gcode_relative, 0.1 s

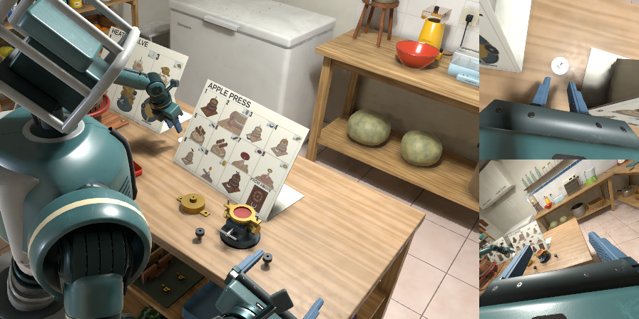R 328 -343 357, 81 56 -18, 50 -82 -28, 110. L 441 630 80, 39 18 -90, 42 -91 0, 34. Base. Camera 3 -795 949, 37 75 -55, 92 -39 8

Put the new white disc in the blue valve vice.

T2 G91 G1 X11.8 Y6.2 Z0.1
